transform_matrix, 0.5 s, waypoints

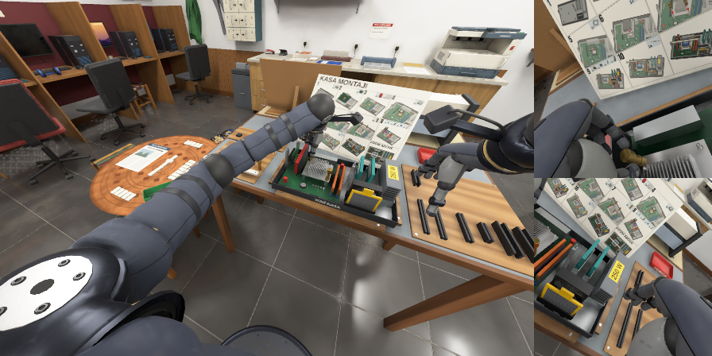R 499 -151 996, 0 0 -100, 100 0 0, 96, tips 15 -12 123, 21 106 124, 4 106 125, -13 107 122, -28 104 102. L 695 128 890, 0 0 -100, -96 -27 0, 10, tips 16 -28 124, 16 -63 125, 7 -44 70, -10 -41 62, -22 -40 56. Base. Camera 125 36 1263, 66 32 -68, 44 -90 0
right matrix: 0.000 1.000 -0.001 0.499 1.000 0.000 0.000 -0.151 0.000 -0.001 -1.000 0.996; gripper: 0.096; thumb: 0.015 -0.012 0.123; index: 0.021 0.106 0.124; middle: 0.004 0.106 0.125; ring: -0.013 0.107 0.122; little: -0.028 0.104 0.102
left matrix: 0.275 -0.961 0.004 0.695 -0.961 -0.275 0.002 0.128 -0.001 -0.005 -1.000 0.890; gripper: 0.010; thumb: 0.016 -0.028 0.124; index: 0.016 -0.063 0.125; middle: 0.007 -0.044 0.070; ring: -0.010 -0.041 0.062; little: -0.022 -0.040 0.056
base: 0.000 0.000 0.000

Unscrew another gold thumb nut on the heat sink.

right matrix: 0.000 1.000 0.000 0.499 1.000 0.000 0.000 -0.151 0.000 0.000 -1.000 0.996
left matrix: 0.275 -0.961 0.005 0.695 -0.961 -0.275 0.002 0.128 -0.001 -0.005 -1.000 0.890; gripper: 0.004; thumb: 0.015 -0.033 0.124; index: 0.016 -0.059 0.125; middle: 0.006 -0.044 0.074; ring: -0.010 -0.041 0.066; little: -0.021 -0.039 0.059
